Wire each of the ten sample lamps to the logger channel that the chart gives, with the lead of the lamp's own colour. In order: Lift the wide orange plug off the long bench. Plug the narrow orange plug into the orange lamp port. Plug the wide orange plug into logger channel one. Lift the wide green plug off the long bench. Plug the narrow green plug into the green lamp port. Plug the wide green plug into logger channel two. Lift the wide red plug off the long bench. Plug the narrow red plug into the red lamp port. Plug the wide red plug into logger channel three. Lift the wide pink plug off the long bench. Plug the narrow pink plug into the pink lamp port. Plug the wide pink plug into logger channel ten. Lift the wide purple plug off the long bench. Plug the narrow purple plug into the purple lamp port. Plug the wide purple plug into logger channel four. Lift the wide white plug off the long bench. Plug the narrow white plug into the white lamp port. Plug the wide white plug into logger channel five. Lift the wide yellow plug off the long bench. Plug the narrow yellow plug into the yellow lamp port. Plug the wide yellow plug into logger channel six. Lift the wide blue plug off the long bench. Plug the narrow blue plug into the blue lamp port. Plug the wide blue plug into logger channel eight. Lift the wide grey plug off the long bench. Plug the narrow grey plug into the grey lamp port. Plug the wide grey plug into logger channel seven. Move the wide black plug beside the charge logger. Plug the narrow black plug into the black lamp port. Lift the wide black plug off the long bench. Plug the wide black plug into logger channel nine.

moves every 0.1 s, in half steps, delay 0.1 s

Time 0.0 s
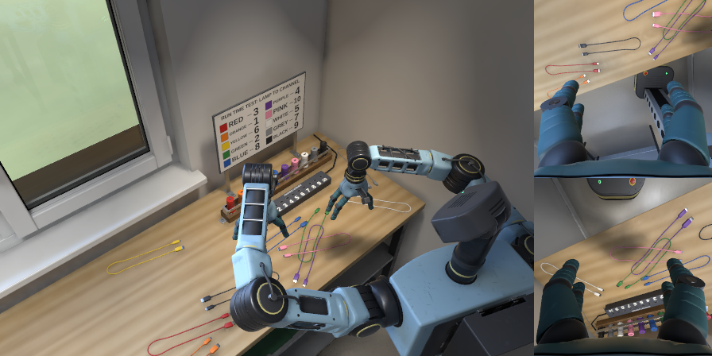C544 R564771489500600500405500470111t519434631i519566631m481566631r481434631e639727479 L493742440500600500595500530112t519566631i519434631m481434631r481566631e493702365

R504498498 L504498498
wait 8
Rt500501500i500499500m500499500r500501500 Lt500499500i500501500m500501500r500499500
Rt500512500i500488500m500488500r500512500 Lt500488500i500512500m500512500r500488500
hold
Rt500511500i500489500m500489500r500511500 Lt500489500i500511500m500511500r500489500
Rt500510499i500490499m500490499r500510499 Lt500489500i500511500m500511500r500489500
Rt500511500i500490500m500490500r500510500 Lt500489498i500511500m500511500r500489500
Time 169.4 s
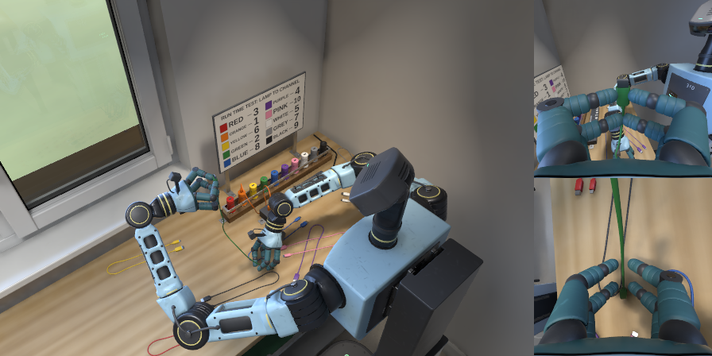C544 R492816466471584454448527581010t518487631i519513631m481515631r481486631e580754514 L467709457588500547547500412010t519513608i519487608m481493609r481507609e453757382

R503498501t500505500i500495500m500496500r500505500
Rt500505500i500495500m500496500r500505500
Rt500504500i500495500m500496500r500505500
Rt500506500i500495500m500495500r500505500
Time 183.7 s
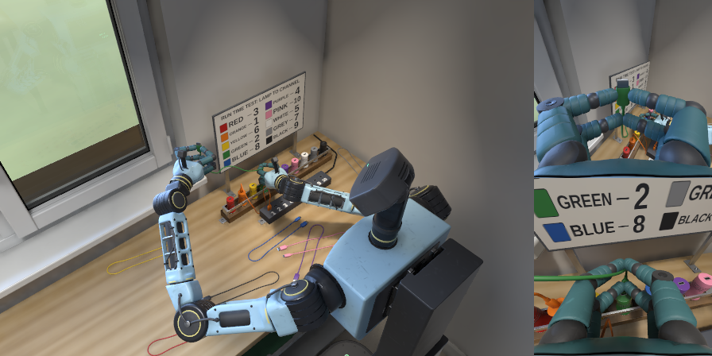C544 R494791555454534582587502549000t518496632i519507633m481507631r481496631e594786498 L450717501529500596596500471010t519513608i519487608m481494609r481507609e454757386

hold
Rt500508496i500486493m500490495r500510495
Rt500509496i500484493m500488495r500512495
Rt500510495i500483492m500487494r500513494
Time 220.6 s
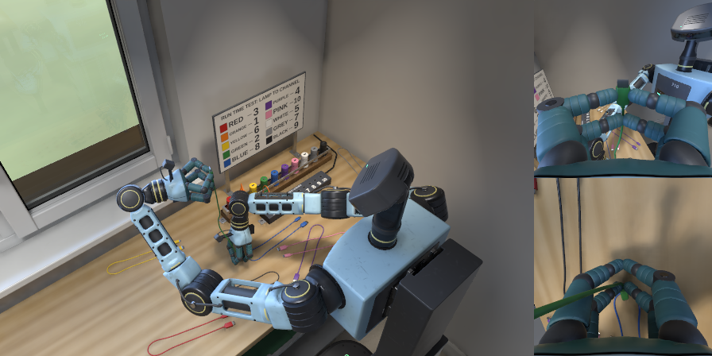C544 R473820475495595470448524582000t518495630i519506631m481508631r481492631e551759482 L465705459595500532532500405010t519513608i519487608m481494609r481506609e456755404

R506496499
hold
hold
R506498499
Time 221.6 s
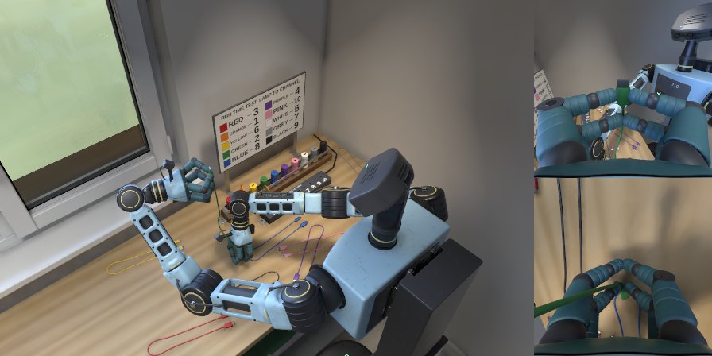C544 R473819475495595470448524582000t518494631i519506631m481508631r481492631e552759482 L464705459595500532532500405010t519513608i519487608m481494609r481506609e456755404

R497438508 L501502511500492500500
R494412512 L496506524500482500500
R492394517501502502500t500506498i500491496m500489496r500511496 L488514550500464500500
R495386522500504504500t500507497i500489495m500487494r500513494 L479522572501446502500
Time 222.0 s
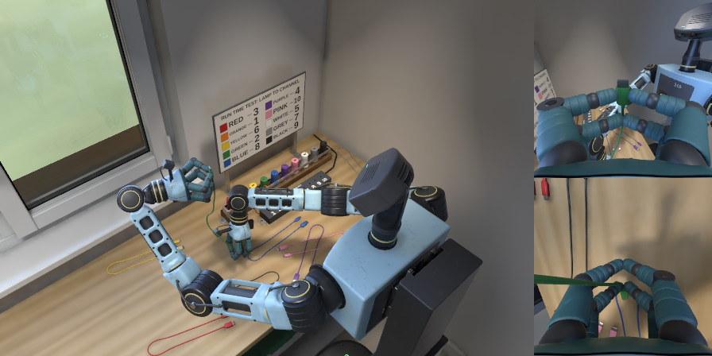C544 R472812476495595470448523582000t518494631i519506631m481508631r481492631e551757483 L464706461594500535535500406010t519513608i519487608m481494609r481506609e456756403

R506396541504518514500t500508497i500488494m500486494r500514494e527488558 L471528593501432502500
R520412561508532525500t500509496i500486493m500484492r500516492e564524589 L466530602501424502500
R539432583512550539500t500510495i500485492m500483491r500517491 L465532609501420502500e508540465
R553448599515562550500i500484492m500482491r500518491 L465532609500420500500
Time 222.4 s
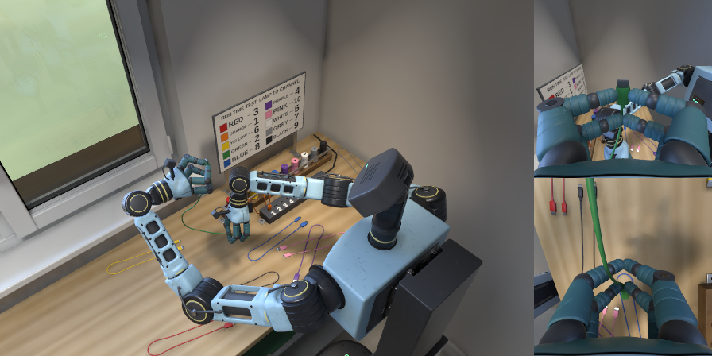C544 R471796482487595473453519586000t518495631i519506631m481508632r481492631e554754491 L459710474579500562562500421010t519513608i519487608m481494609r481506609e457760400

R563458605516570557500 L465532607500420500500
R566462606517574559500 L465530599502424499500
R568464605515574559500 L472524577503436501500t500498499
R565466604516576561500 L480516556503452501500i500502500m500505497r500495497
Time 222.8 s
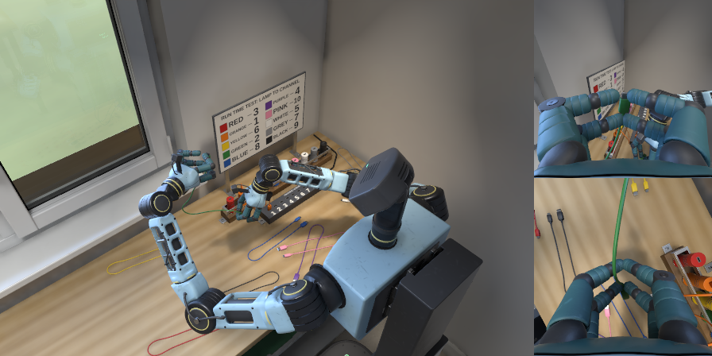C544 R479788498454589492484501599000t518495630i519506631m481508631r481492631e575766506 L453715492547501588588499453007t519512608i519489607m481494609r481506609e458766396

R565466604517576560500 L490508531t500497501i500502502m500505500r500495500
R565466604517576560500 L496504515t500497502i500502503m500502500r500498500
R564466602517576560500 Lt500497502i500503503
R564468602519576559500 Lt500496501i500504501
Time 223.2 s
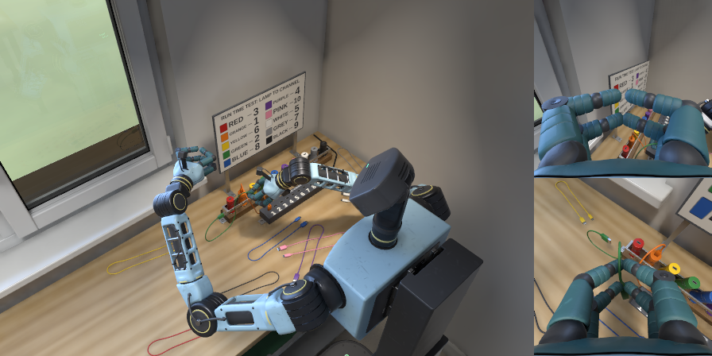C544 R488782515431569523526493596000t518495630i519506631m481508631r481492631e595775509 L450717500528500596596500472002t519509608i519491608m481494611r481506611e459768395

R562470599519574559500 Li500503500
R547478571516554543500e542534471 Lt500498498i500503497m500506496r500494496
R530488539510532526500e523518483 Li500502498m500505497r500495497
Lt500499499m500504497
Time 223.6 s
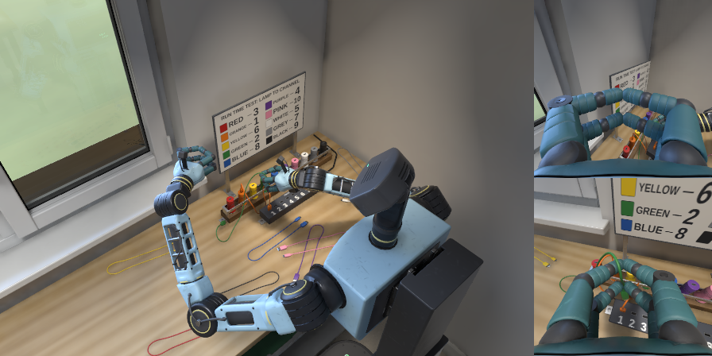C544 R497777531429544555561499579000t518495630i519506631m481508631r481492631e606783505 L450717500527500596596500473000t519506609i519493609m481494611r481506610e459768395

Rt500509496m500483492r500517492 Li500502499r500496497
R503500501t500506498i500490496m500488495r500512495 Lm500503497
Rt500504498i500493497m500491496r500509496 Lr500497497
R502498499t500504498 Lt500499499m500503497
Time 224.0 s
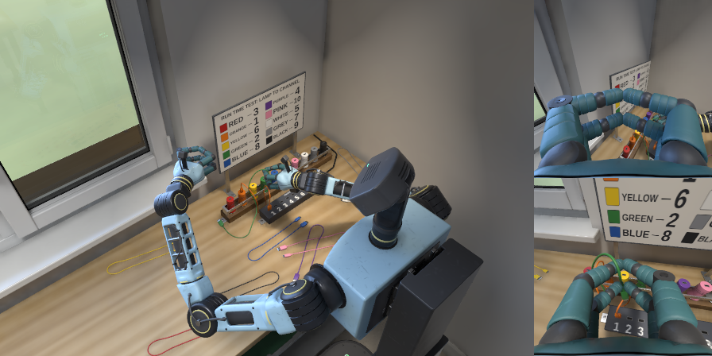C544 R498776533431540560566500575000t518495631i519506631m481508632r481492631e607783504 L450717500527500596596500473000t519506609i519493609m481494610r481506610e459768395

Lm500503497
Lm500502497
R502500504501502502500
R500500513502506504500 Lr500498498
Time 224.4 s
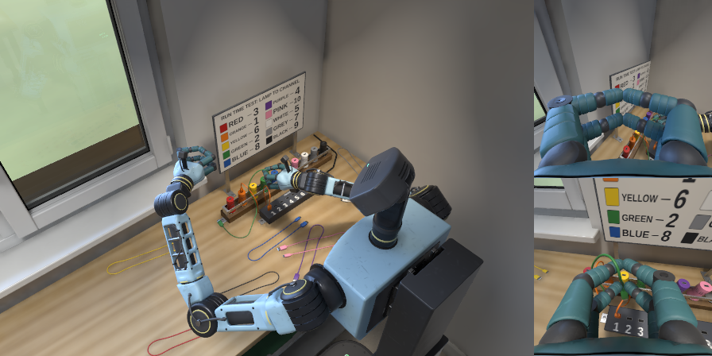C544 R498776533431539561566500575000t518494631i519506631m481509632r481492631e607783504 L450717500527500596596500473000t519506609i519493609m481494610r481506610e459768395

R497502530502514510500 Lr500498498
R493504550504522518500
R490506569507530523500
R488506578508536527500t500506498i500491496m500489495r500511495e466514479
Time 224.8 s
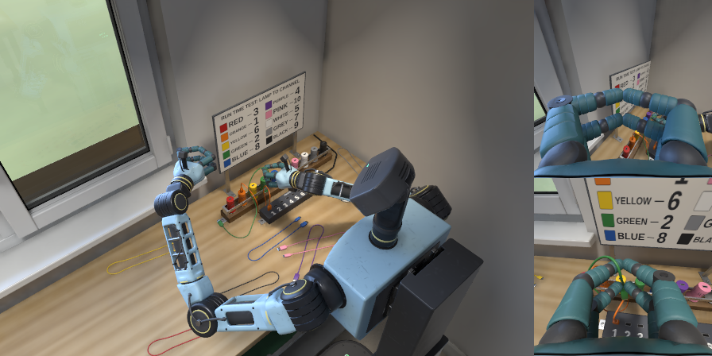C544 R498776537433536565570502571000t518494631i519506631m481509632r481492631e606784503 L450717500527500596596500473000t519506609i519493609m481494609r481506609e459768395

R487508579508536527500t500507497i500489495m500487494r500512494e459516473 Lm500502498
R489512574508534525500t500508496i500487494m500485493r500514493e452522463 Lr500498498
R490520558508528521500t500509496i500486493m500484493r500516493e455528453
R496530537t500509495i500484492m500482491r500517492e464530448 Lr500499498
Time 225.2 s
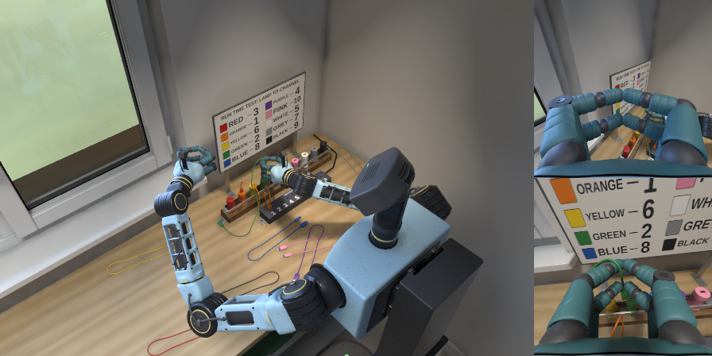C544 R496777550442525578581510558000t518495631i519506631m481508632r481492631e600787499 L450717500527500596596500473000t519506609i519493609m481494609r481506609e459768395

R499534521503512507500t500510495r500518491e475528452
R502532508e486522460 Lm500501499
R504522503e492514473
Rt500506497i500489494m500486494r500513494e495508485
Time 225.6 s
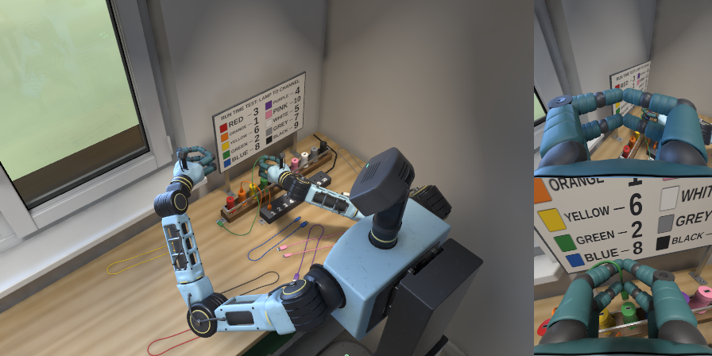C544 R495782555447520583585513551000t518495630i519506631m481508632r481492631e596791492 L450717500527500596596500473000t519506609i519493609m481494608r481507608e459768395

Rt500504499i500493497m500490496r500509496
hold
Lr500498499
Rm500490496
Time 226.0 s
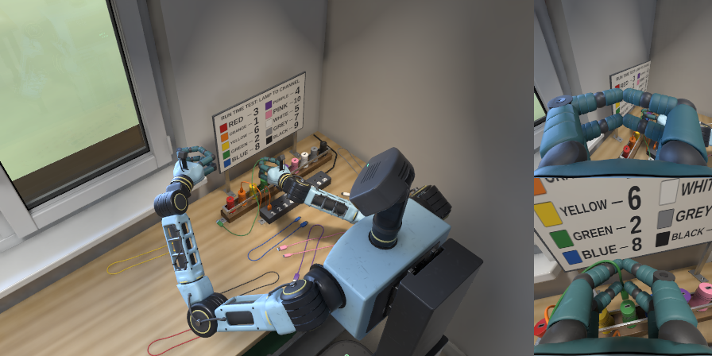C544 R495784555448519583585513550000t518494631i519506631m481509632r481492631e595792490 L450717500527500596596500473000t519506609i519493609m481493608r481507608e459768395

Lm500502499
hold
hold
R500500500
Li500501499
hold
R502498499
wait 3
R505502497
R506508495500502500500 Li500502499
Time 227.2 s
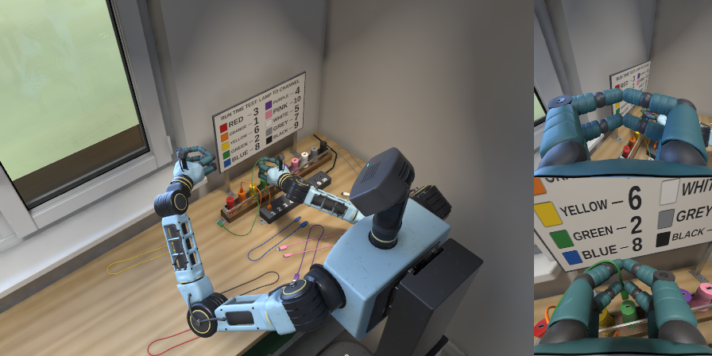C544 R495784555448519583585513550000t518495631i519507631m481509632r481492631e595792490 L450717500527500596596500473000t519506609i519493609m481494608r481507608e459768395

R507516492502504499500
R507520492e496510478
R506518493e492512475
R504514498500502500500e491510476
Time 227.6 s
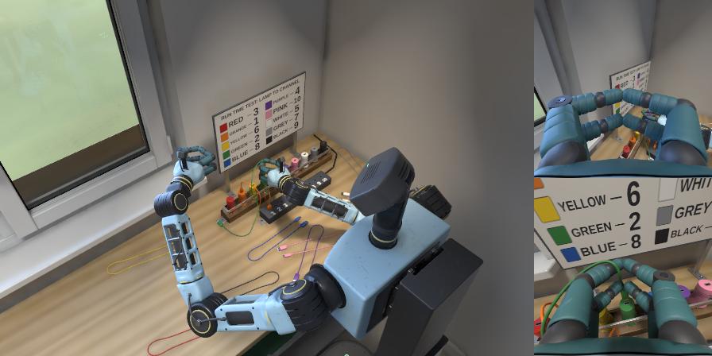C544 R495786555449519584586513549000t518495631i519507631m481509632r481492631e595793488 L450717500527500596596500473000t519506609i519493609m481494608r481507608e459768395

R502510499
R501508502
R499508503 Lm500501499
R500508504
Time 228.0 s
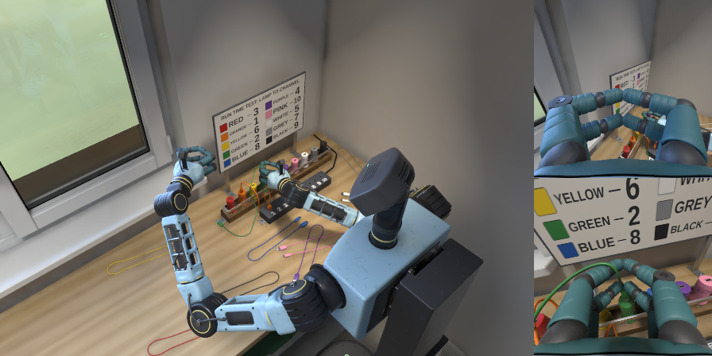C544 R495788554450519584586513549000t518495631i519507631m481509632r481492631e594795485 L450717500527500596596500473000t519506609i519493609m481494608r481507608e459768395

R500508504
R499506503
R501508502i500492496
R500510500t500505497i500491496m500489495r500510495
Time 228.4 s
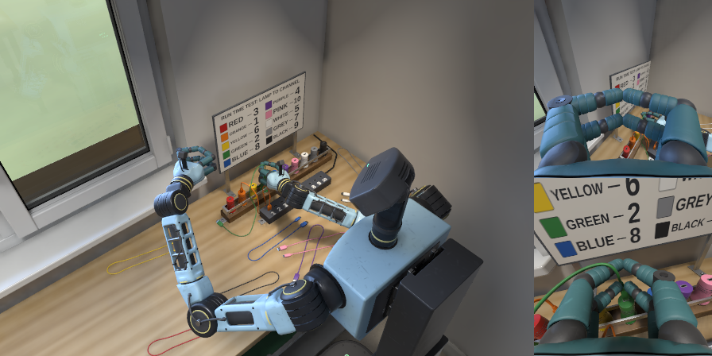C544 R495789555450519584587513549000t518495631i519507631m481509632r481492632e594795485 L450717500527500596596500473000t519506609i519493609m481493608r481507608e459768395

R503514501t500507497i500489495m500487494r500512495
R503516501t500508496i500488494m500486493r500514494e496504486
R503520501i500486493m500484492r500515493e492508479 Lm500502499
R501522502t500509496i500484493m500483492r500517492e491508476
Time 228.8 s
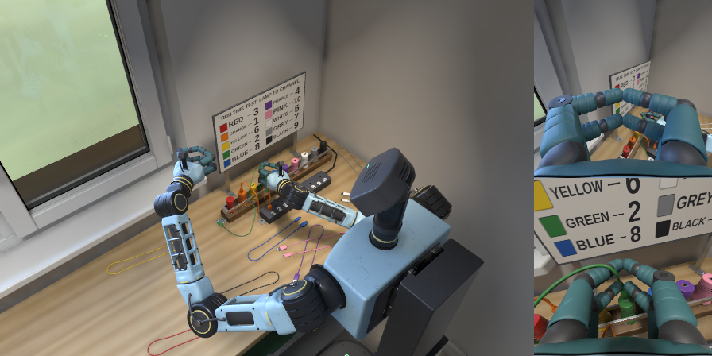C544 R495790555450519584586513549000t518495631i519506631m481508632r481492631e594795485 L450717500527500596596500473000t519506609i519493609m481493608r481506608e459768395

R500522500t500510495i500483492m500481491r500518491
R500522500m500482491
Ri500484491
hold
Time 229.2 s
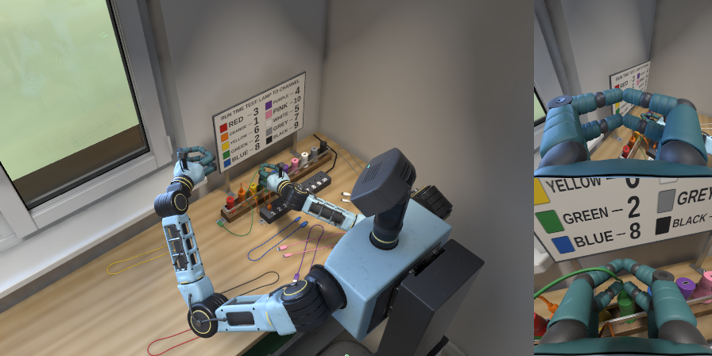C544 R495792555450518585586513549000t518495631i519506631m481508631r481492632e593796482 L450717500527500596596500473000t519506609i519493609m481493608r481506608e460768395

R502508499
R502502499
R502498499
R504496498
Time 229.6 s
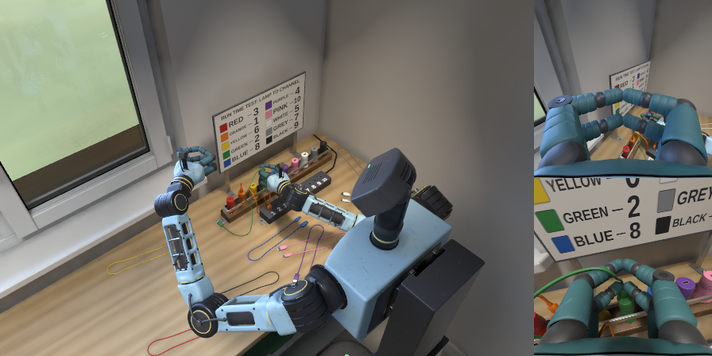C544 R495792555450518585586512549000t518495631i519506631m481508631r481492632e593796481 L450717500527500596596500473000t519506609i519493609m481493608r481506608e460768395

R504496498
hold
hold
Ri500484492
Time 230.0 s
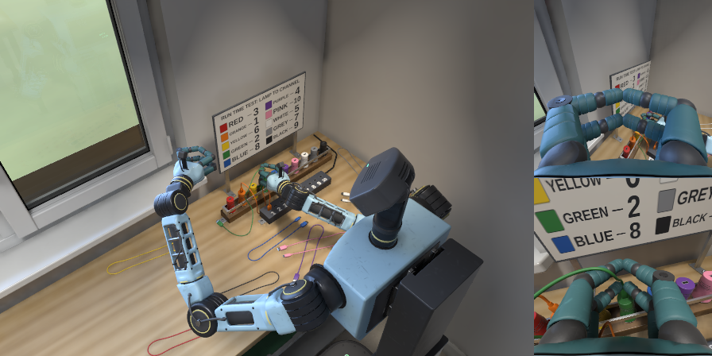C544 R495791555450519584587512549000t518495631i519506631m481508631r481492632e593796481 L450717500527500596596500473000t519506609i519493609m481493608r481506608e459768395

Rt500505497i500490495m500488494r500512494
Rt500497499i500501498m500499497r500501497
Rt500491500i500508500m500506499r500494499
Rt500491501i500509501m500507500r500493500
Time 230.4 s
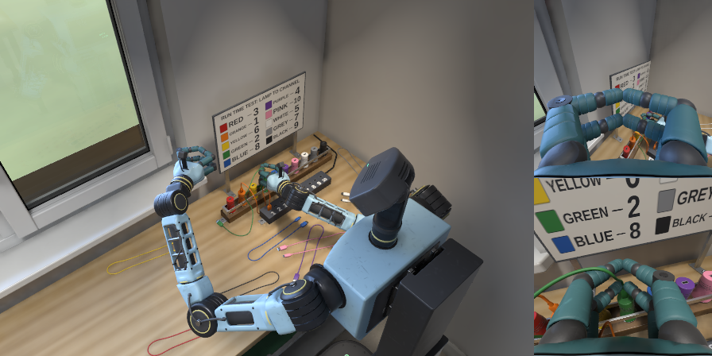C544 R495791555450519584587512549000t518494630i519506631m481509631r481492631e593796481 L450717500527500596596500473000t519506609i519493609m481493608r481506608e459768395

Ri500508501m500507501r500493501
Rt500495501m500504501r500496501
Ri500502500m500501500
hold
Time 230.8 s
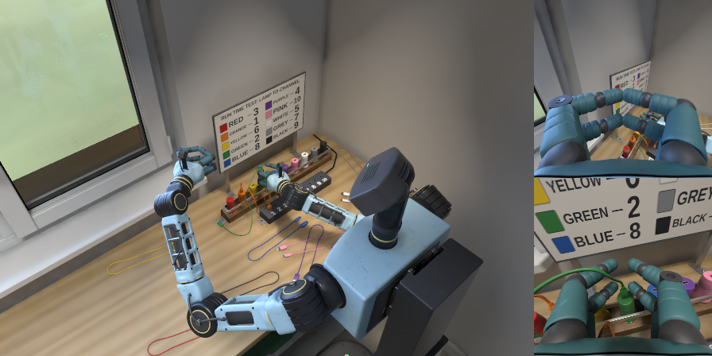C544 R495791555450519584587513549014t518485631i519515631m481515631r481485631e593796481 L450717500527500596596500473000t519506609i519493609m481493608r481506608e459768395

R502498499
Lr500499499
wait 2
R505496496t500501500 L505510502491502495500t500500499i500500499m500500499r500500499
R508494489 L509526505481506487500t500505500i500496500m500494500r500505500
R516490477t500501499 L516556510460510477500t500509501i500491501m500488501r500511501
R525482464 L522582514442512466500t500510501i500490501m500488501r500512501
